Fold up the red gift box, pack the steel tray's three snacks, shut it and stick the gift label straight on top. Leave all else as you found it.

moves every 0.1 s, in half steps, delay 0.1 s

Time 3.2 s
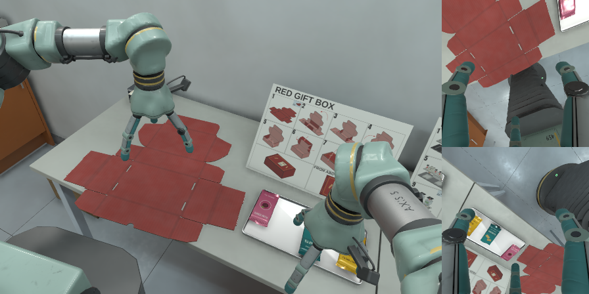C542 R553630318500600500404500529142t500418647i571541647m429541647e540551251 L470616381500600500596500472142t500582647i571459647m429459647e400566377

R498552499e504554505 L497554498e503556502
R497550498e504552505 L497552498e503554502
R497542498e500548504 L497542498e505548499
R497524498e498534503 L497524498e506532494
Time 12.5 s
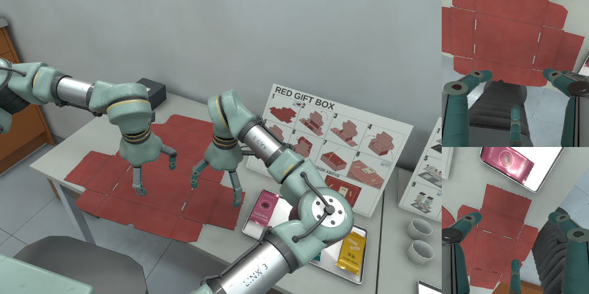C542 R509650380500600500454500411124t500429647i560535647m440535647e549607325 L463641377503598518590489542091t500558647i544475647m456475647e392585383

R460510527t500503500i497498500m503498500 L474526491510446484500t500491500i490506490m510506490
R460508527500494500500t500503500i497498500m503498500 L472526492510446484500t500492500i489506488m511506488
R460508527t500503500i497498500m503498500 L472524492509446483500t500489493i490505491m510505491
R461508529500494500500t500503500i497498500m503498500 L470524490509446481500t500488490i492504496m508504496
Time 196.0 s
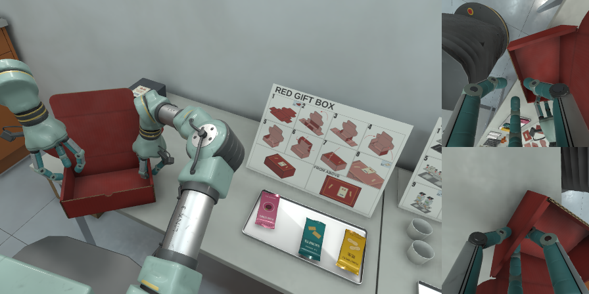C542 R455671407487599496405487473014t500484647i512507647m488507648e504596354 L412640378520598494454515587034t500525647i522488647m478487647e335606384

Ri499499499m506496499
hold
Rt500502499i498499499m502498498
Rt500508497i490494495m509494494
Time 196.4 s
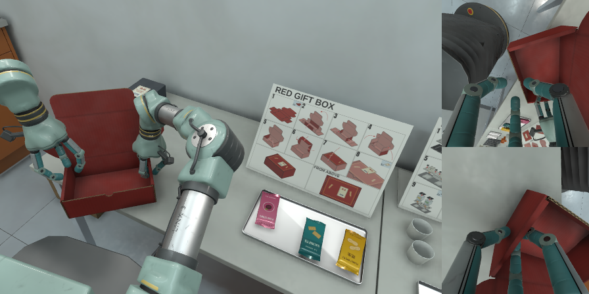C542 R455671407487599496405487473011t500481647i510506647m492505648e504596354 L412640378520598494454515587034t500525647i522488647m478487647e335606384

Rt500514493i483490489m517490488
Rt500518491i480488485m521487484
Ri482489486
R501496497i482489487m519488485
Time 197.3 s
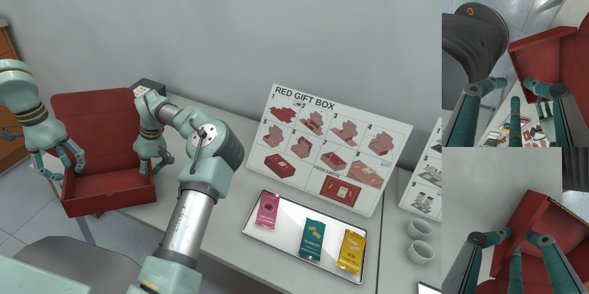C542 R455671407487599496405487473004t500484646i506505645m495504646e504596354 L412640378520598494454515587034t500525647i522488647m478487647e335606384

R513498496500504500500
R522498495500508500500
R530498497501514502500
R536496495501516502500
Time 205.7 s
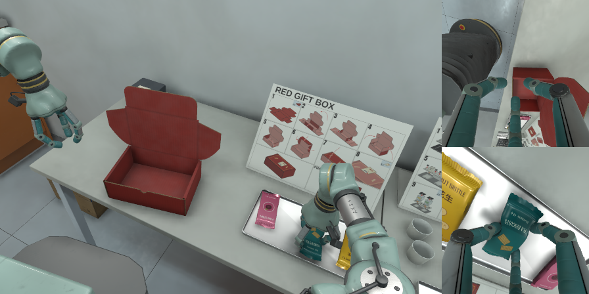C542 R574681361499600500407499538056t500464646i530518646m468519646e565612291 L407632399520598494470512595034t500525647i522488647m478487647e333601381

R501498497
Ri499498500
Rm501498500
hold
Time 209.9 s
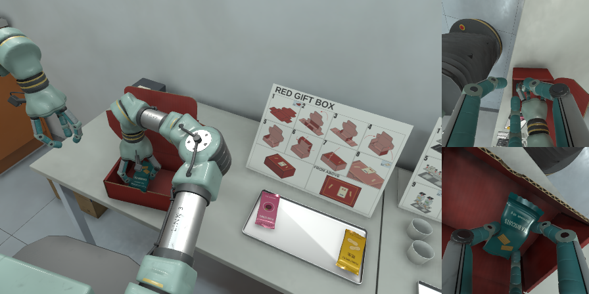C542 R448675406500600500403500524059t500463647i531519647m467520647e499604358 L406632399520598494470512595034t500525647i522488647m478487647e333600381

R502536499m501499500
R500518500t500499500i502500500m499500500
Rt500493500i507503500m494503500
Rt500490500i510505500m491504500
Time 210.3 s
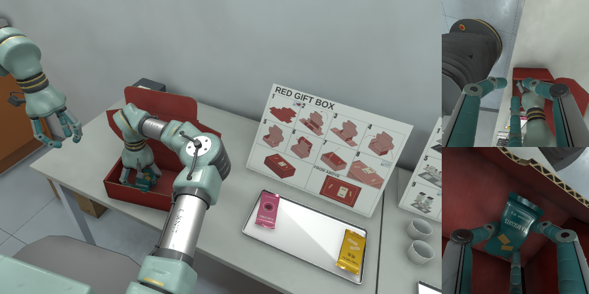C542 R448681407500600500403500523062t500461647i532520647m466521647e499609359 L406632399520598494470512595034t500525647i522488647m478487647e333600381

Rt500491500i510505500m491504500
Ri506503500m495502500
hold
hold
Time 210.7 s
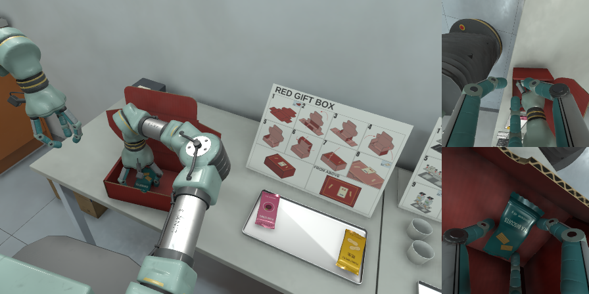C542 R448681407500600500403500523082t500451647i543525647m458524647e499609359 L406632399520598494470512595034t500525647i522488647m478487647e333600381

hold
hold
R499498498
hold
R497498497
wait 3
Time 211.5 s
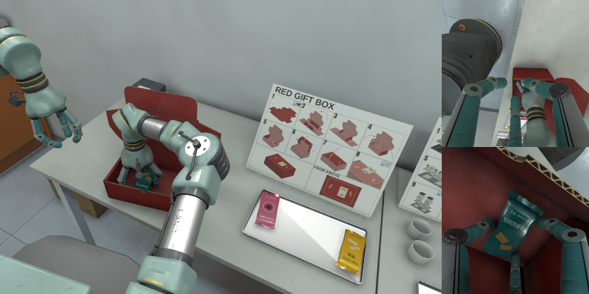C542 R448681407500600500403500523082t500451647i543525647m458524647e499609359 L406632399520598494470512595034t500525647i522488647m478487647e333600381

R500468494
R500438492
R499416490
R502412487t500496500i504502500m496502500
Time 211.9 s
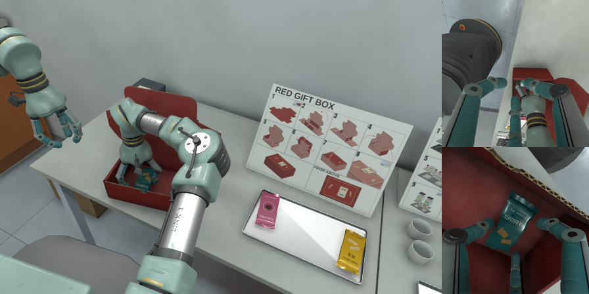C542 R447675406500600500403500523082t500451647i543525647m458524647e499606359 L406632399520598494470512595034t500525647i522488647m478487647e333600381

R517396486t500493500i506503500m494504500
R536388482
R577412470
R616452454
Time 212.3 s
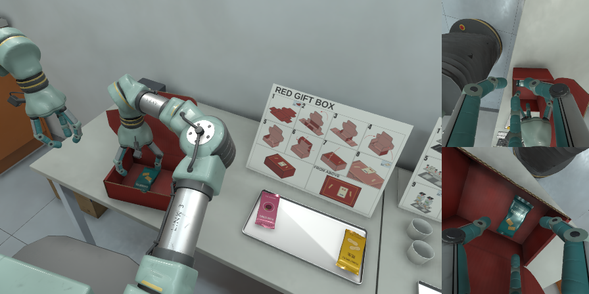C542 R451656404500600500403500523094t500444647i548527647m453528647e500595355 L406632399520598494470512595034t500525647i522488647m478487647e333600381

R643482448
R649490446
R647492446499504498500
R647492446499508498500
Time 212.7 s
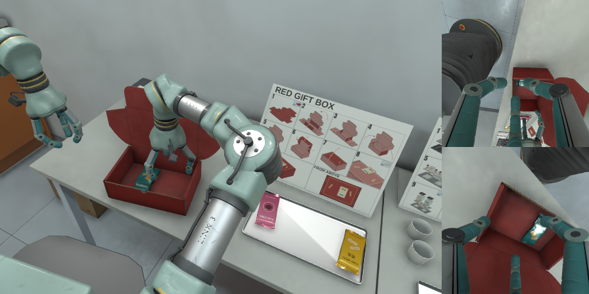C542 R477652395499600500403499524096t500444647i548528647m452528647e521590343 L407632399520598494470512595034t500525647i522488647m478487647e333600382

R647492446499510498500
R647494446498510501500
R647496446498510501500
R646500444498510501500
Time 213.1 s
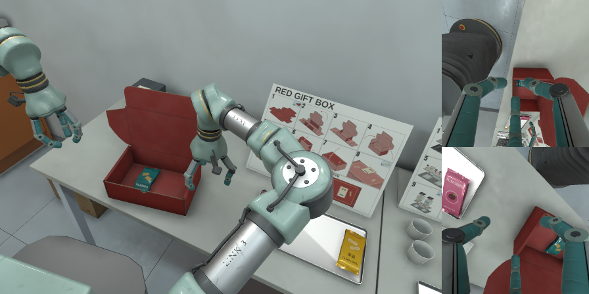C542 R504651386499600500404499529096t500444647i548528647m452528647e539590328 L406632399520598494470512595034t500525647i522488647m478487647e333601381

R646502444499510498500
R644504445499510498500
R644506445499512498500
R644508445499512498500
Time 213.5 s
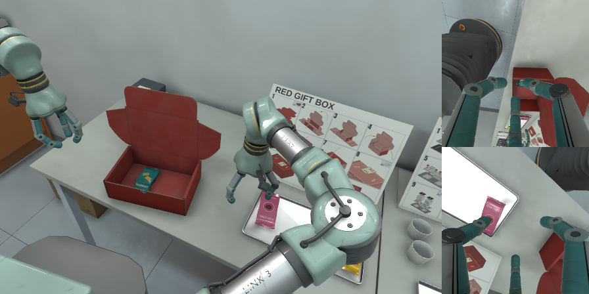C542 R531652376499600500407499535096t500444647i548528647m452528647e552593311 L407632399520598494470512595034t500525647i522488647m478487647e333601381

R644508445499510498500
R644506445499510498500
R644506445499510498500
R642506446499510498500
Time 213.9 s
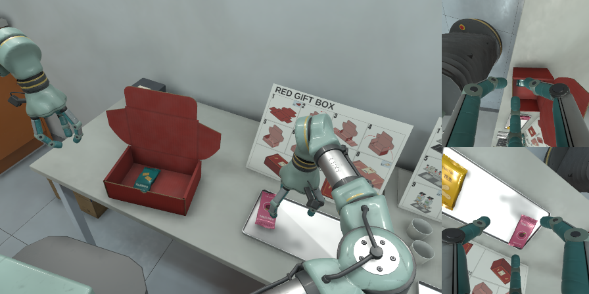C542 R558654366499600500409499542096t500444647i548528647m452528647e560598297 L407632399520598494470512595034t500525647i522488647m478487647e333601381

R642506446499510498500
R640512446499512498500
R624532453499510498500
R600552463499508498500
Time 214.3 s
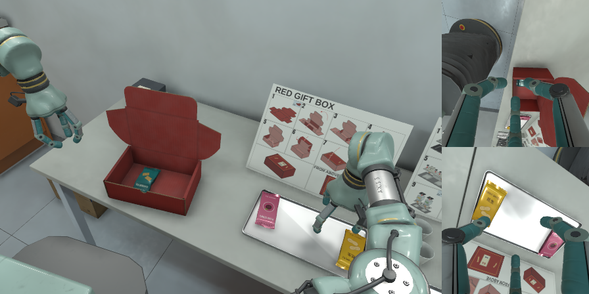C542 R585657357499600500412499548096t500444647i548528647m452528647e562601290 L407632399520598494470512595034t500525647i522488647m478487647e333601382

R568558477
R544548486
R521526494
hold
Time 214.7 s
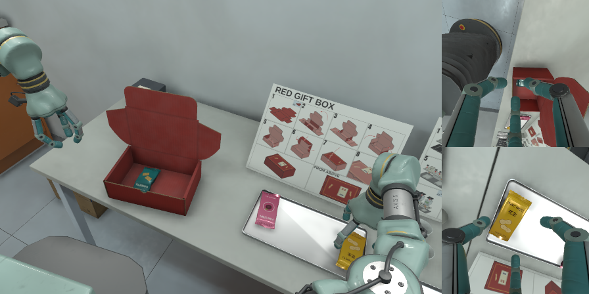C542 R598667353499600499414500550096t500444647i548528647m452528647e564607291 L407632399520598494470512595034t500525647i522488647m478487647e333601381

R497498499502500499500
hold
hold
hold
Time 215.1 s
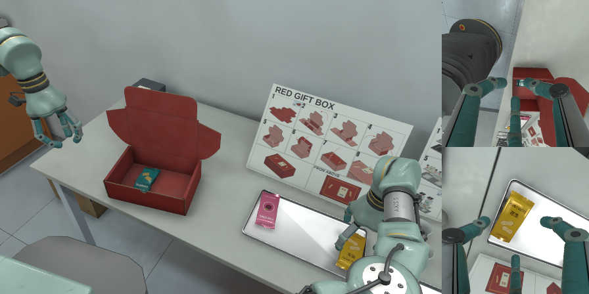C542 R598668353499600500413500550096t500444647i548528647m452528647e564608291 L407632399520598494470512595034t500525647i522488647m478487647e333600381

hold
R496496499
R492494502
hold
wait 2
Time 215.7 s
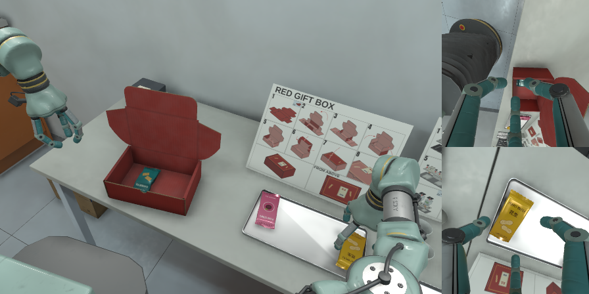C542 R598667353500600500414500550096t500444647i548528647m452528647e564608291 L407632399520598494470512595034t500525647i522488647m478487647e333600381

R495526497500498500500t500498500i502501500m498501500
R493552498500496500500
R493560498i502501500
R494546502
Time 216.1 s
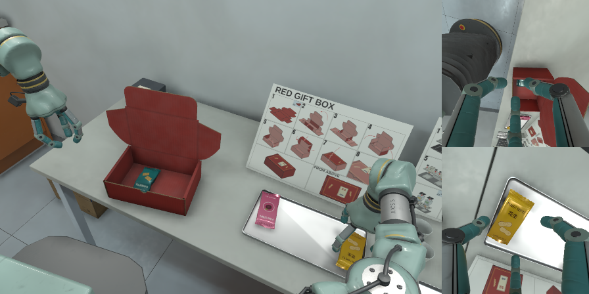C542 R597672353499600500413500549098t500442647i549528647m451529647e565610291 L407632399520598494470512595034t500525647i522488647m478487647e333600381

R490526503
R483514505
R483508505
R485508505
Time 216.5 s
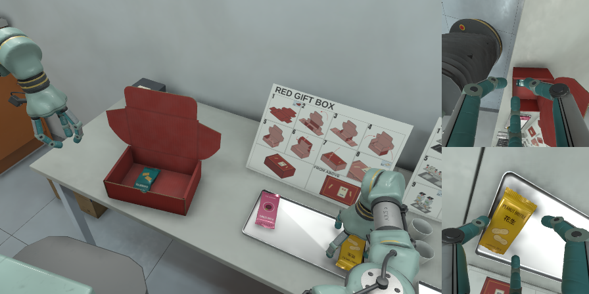C542 R596679354499600500413500549100t500442647i550529647m450529647e565613291 L407632399520598494470512595034t500525647i522488647m478487647e333600382

R490508503t500500499
R492510502
Rt500504500
hold
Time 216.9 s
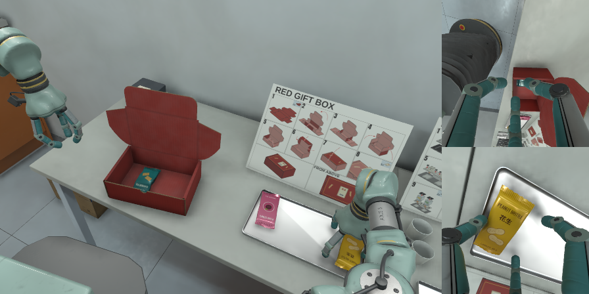C542 R594680355500600500413500549102t500438646i550529647m450529647e565614291 L407632398520598494470512595034t500525647i522488647m478487647e333600382

Rt500513501i493496500m506496500
R499506498t500516501i490495500m509494500
Ri490494500m509494500
R497506497i490494500m510494500
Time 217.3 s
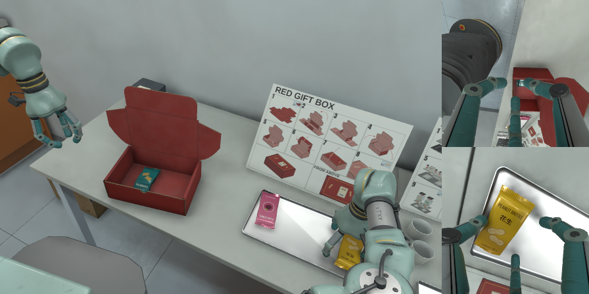C542 R594680355501600499413502549097t500439646i547527647m453527647e565613291 L407632398520598494470512595034t500525647i522488647m478487647e333601382

Rt500505500i495497500m509495500
R498498494t500508500i495498500m505498500
Rt500505500i496498500m504498500
Rt500505500
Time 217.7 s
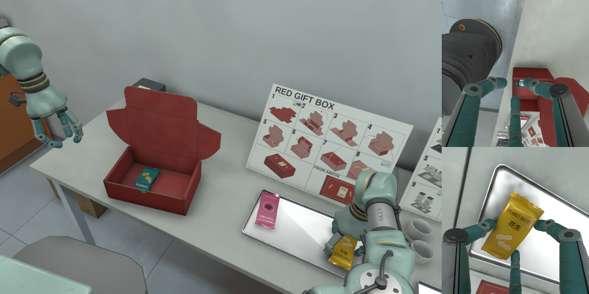C542 R594681355500600500413500549072t500454647i537522647m464521647e565614291 L407632399520598494470512595034t500525647i522488647m478487647e333601382

Rt500506500
Rt500505499i496496499m505497499
Rt500508498i491494497m510494497
Rt500511497i487491496m513492496
Rm512493497
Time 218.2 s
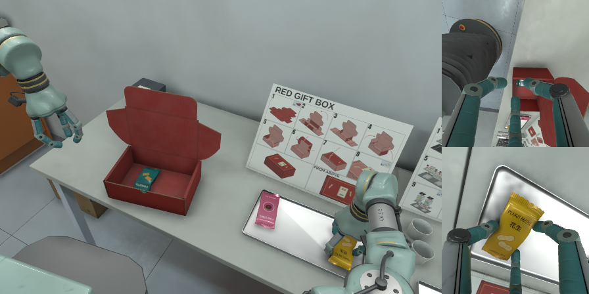C542 R594681355499600500413500549063t500459647i533520646m467520646e565614291 L407632399520598494470512595034t500525647i522488647m478487647e333600382

R499496498t500510498i490494498m510493498
Rt500507499i494496499m507495499
Rt500505500i496497500m504497500
R499496498i498498500m502498500
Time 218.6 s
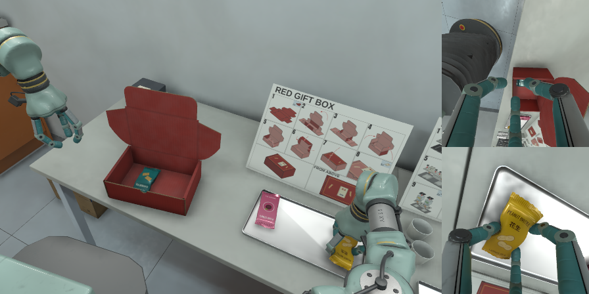C542 R595682355499600500413500549052t500462646i528517645m473517646e565614291 L407632399520598494470512595034t500525647i522488647m478487647e333600382

R501496497t500504500i498498500m501498500
Rt500503500i498498500
R501496496i499498500m501498500
hold
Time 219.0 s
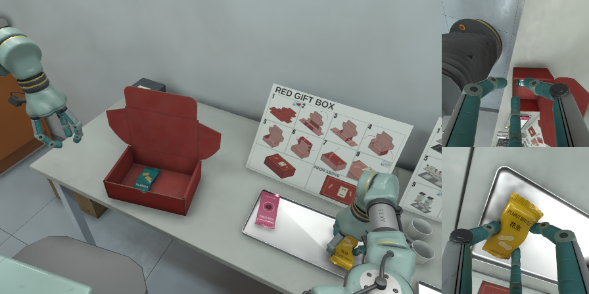C542 R595681355499600500413499549055t500462647i529518646m471518646e565614291 L407632399520598494470512595034t500525647i522488647m478487647e333600381

Rt500503499
Rm501498499
Ri499499499
Ri499499500
hold
R497486499t500503500i499498500
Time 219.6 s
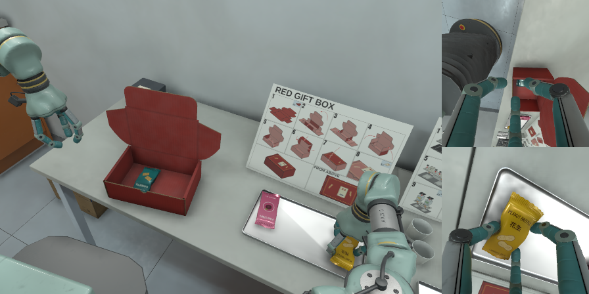C542 R595681354499600500413500549058t500461647i530519646m470518647e565614291 L407632399520598494470512595034t500525647i522488647m478487647e333600381

R497468499
R488432502m501498500
R473392506
R442376516499496498500
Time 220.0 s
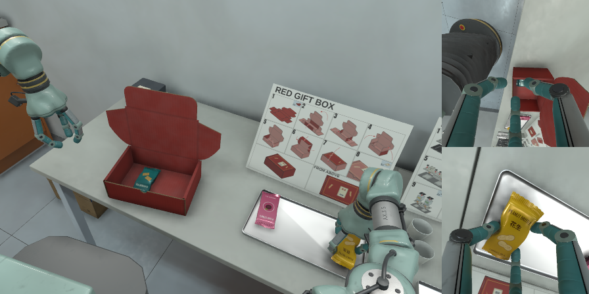C542 R595677355499600500413499549058t500461647i531519647m470518647e565612291 L407632399520598494470512595034t500525647i522488647m478487647e333600382

R406392529500492500500
R377428542500490500500
R360460549500488500500
R355480553498488501500
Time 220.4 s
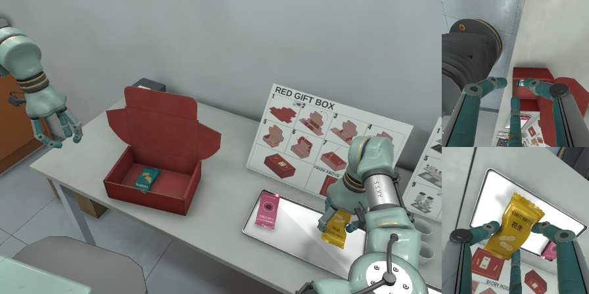C542 R580658359500600500411500545058t500461647i531519647m469518647e563603291 L407632398520598494470512595034t500525647i522488647m478487647e333600381

R351486552498488501500t500503499
R351488552501488502500e474478565
R349488553501488502500
R351488552501488502500
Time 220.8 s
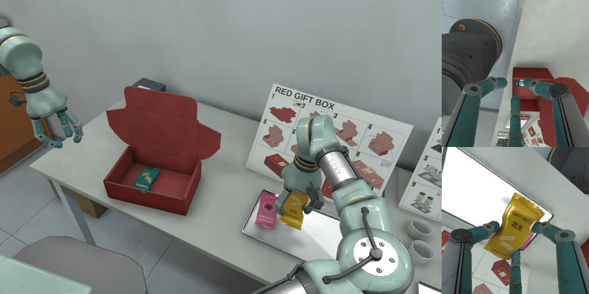C542 R553655369500600500408501538058t500461647i531519647m469518647e559599299 L407632399520598494470512595034t500525647i522488647m478487647e333600382

R351488552501490502500
R351488552501490502500
R351488552500488500500
R351490552500488500500
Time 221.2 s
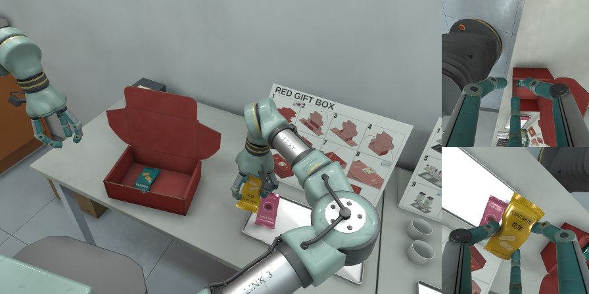C542 R526653379500600500405500532058t500461647i531519647m469518647e552595314 L407632399520598494470512595034t500525647i522488647m478487647e333600382

R352492550501488502500
R352496550503490501500
R352500550
R358506548
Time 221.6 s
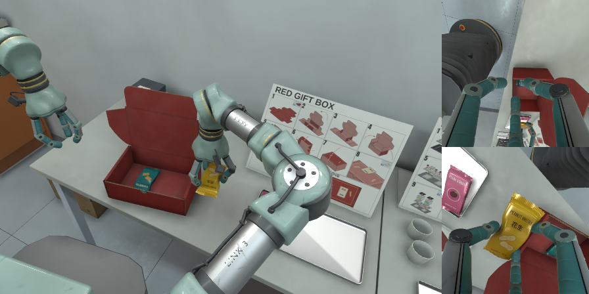C542 R498652389500600499403500525058t500461647i531519647m469518647e538593331 L406632399520598494470512595034t500525647i522488647m478487647e333600381

R370514546
R395518541
R424518532
R453512519
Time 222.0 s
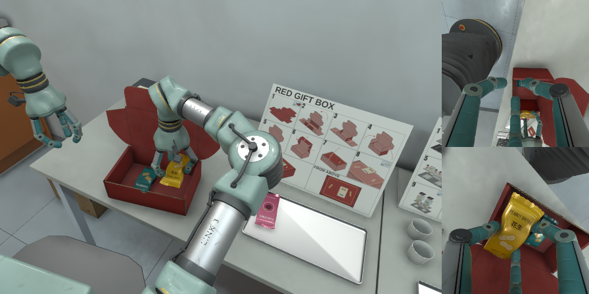C542 R476654397500600500403500524058t500461647i531519647m469518647e521595346 L406632399520598494470512595034t500525647i522488647m478487647e333600381

R479504506
hold
R501498497
R501498497
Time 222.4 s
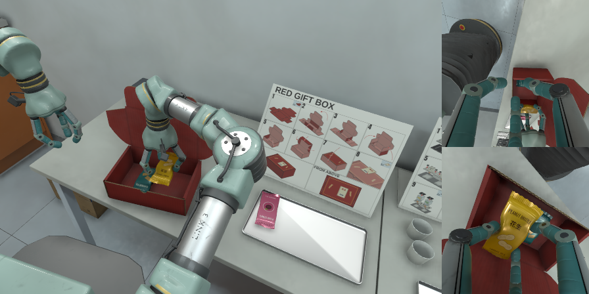C542 R468657401500600500403500524058t500461647i531519647m469518647e516596349 L406632399520598494470512595034t500525647i522488647m478487647e333600381

hold
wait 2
R505498494
hold
hold
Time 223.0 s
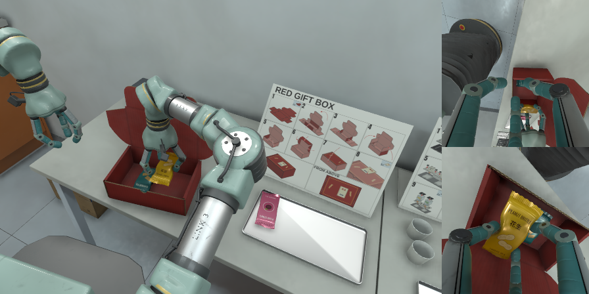C542 R468657401500600500403500524058t500461647i531519647m469518647e516596349 L406632399520598494470512595034t500525647i522488647m478487647e333600381

hold
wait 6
R502526499
R503556501
R503580501
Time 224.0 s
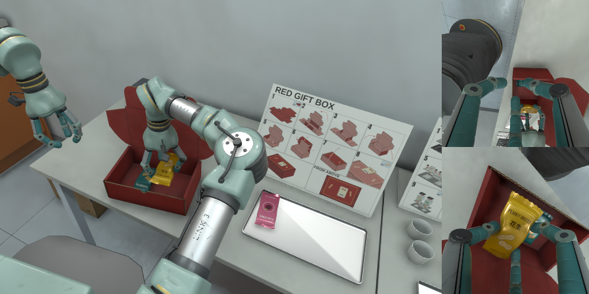C542 R468658401500600500403500524058t500461647i531519647m469518647e516597349 L406632399520598494470512595034t500525647i522488647m478487647e333600381

R503580501
R502576499
R502566499
R502550499
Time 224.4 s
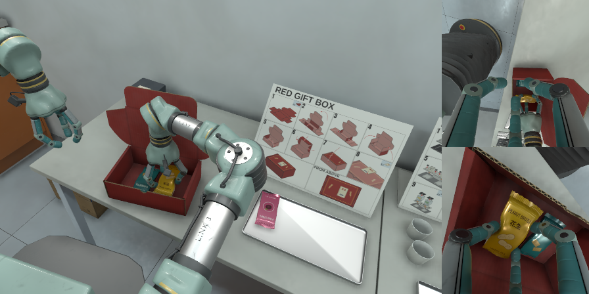C542 R468673401500600500403500524058t500460647i531519647m469518647e518606351 L406632399520598494470512595034t500525647i522488647m478487647e333600381

R502536499
R502518499t500500499i502500500m498500500
R499506498t500495500i508503500m492504500
R499498498t500492500i511505500m489506500
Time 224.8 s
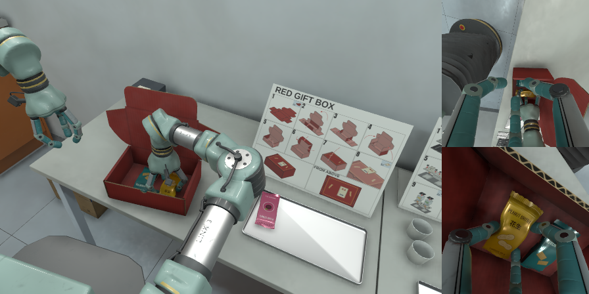C542 R468681402500600500403500524059t500460647i531519647m469519647e518611352 L406632399520598494470512595034t500525647i522488647m478487647e333600381

Rt500492500i510505500m489505500
Rt500495500m494503500
hold
hold
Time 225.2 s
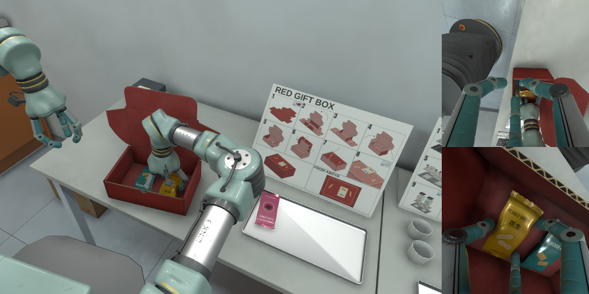C542 R468681402500600500403500524081t500451647i541524647m458524647e518611353 L406632399520598494470512595034t500525647i522488647m478487647e333600381

hold
R499498498
hold
R499498498
R499498498
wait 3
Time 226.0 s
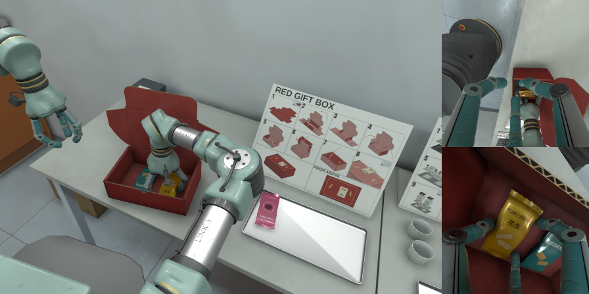C542 R468681402500600500403500524082t500451647i542524647m458524647e517612353 L406632399520598494470512595034t500525647i522488647m478487647e333600381

R500468494
R499438490
R498416488
R498416488t500496500i504502500m496502500
R498422492t500493500i506504500m494504500
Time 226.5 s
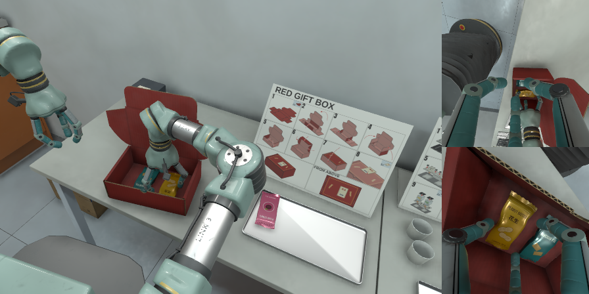C542 R468673401500600500403500524082t500451647i542524647m458524647e518606351 L406632399520598494470512595034t500525647i522488647m478487647e333600381

R501430496
R505438494
R512444492
R527454487
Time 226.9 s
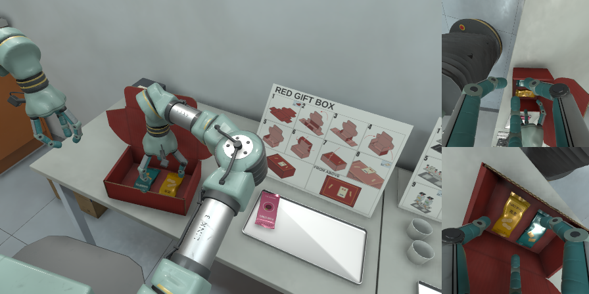C542 R467660400500600500403500524095t500444647i548528647m452528647e517598349 L406632399520598494470512595034t500525647i522488647m478487647e333600381

R542466481
R551480476
R555490475498496501500
R556494472500480500500
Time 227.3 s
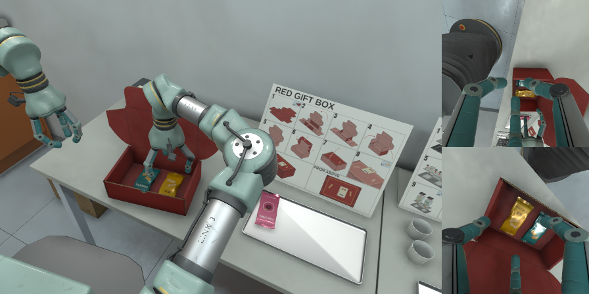C542 R474653398500600500403500524096t500444647i548528647m452528647e521594345 L406632399520598494470512595034t500525647i522488647m478487647e333600381

R556494470500460500500
R557494468500440500500
R556494466500428500500
R558494465500422500500
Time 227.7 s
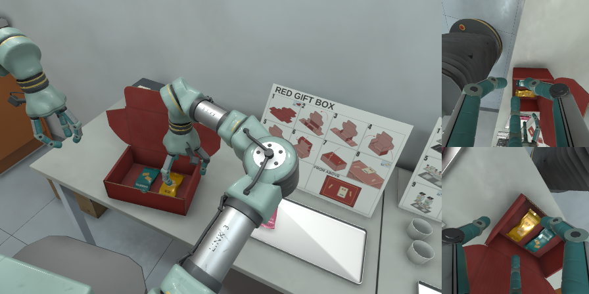C542 R484652393500600500400500502096t500444647i548528647m452528647e530593339 L406632399520598494470512595034t500525647i522488647m478487647e333600381

R558494465500420500500
R559494467500420500500
R561494467499420498500
R561496468499420498500
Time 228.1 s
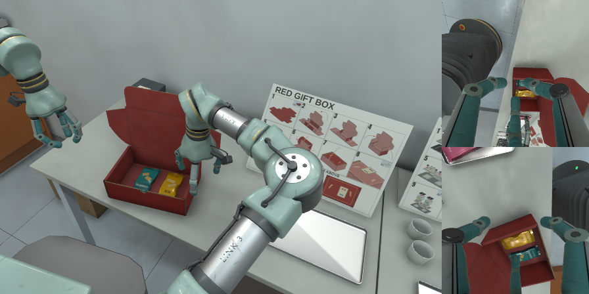C542 R495652387499600500411500454096t500444647i548528647m452528647e538592330 L406632399520598494470512595034t500525647i522488647m478487647e333601381

R562496470500420500500
R563496474500420500500
R566498477500420500500
R568500483500420500500
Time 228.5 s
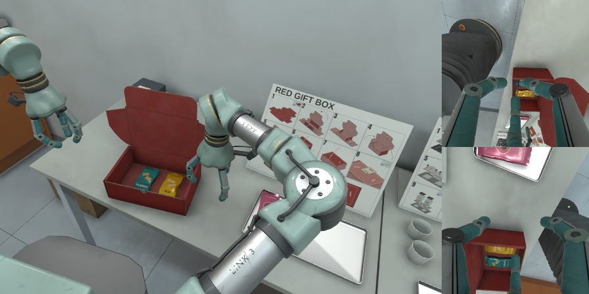C542 R505651382500600500440500420096t500444647i548528647m452528647e544591322 L406632399520598494470512595034t500525647i522488647m478487647e333601381

R568504490500420500500e516498472
R568506496499418498500
R567508500501418497500
R568508502500420500500
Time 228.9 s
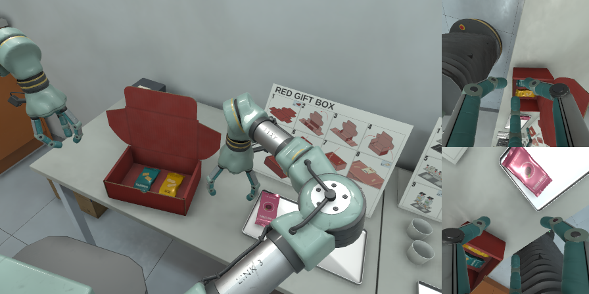C542 R519652380500600500494500400096t500444647i548528647m452528647e548591316 L407632399520598494470512595034t500525647i522488647m478487647e333601381

R568508504500420500500
R568508504500420500500
R566510505502420499500
R564516503502420499500
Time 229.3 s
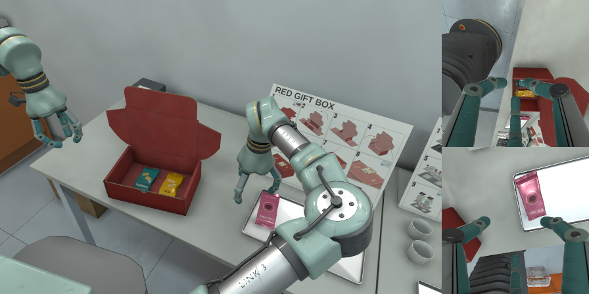C542 R532654381500600500544500410096t500444647i548528647m452528647e551592313 L407632399520598494470512595034t500525647i522488647m478487647e333601381

R560522505500420500500
R553530502499418498500
R547536502499422498500
R537538499502440499500
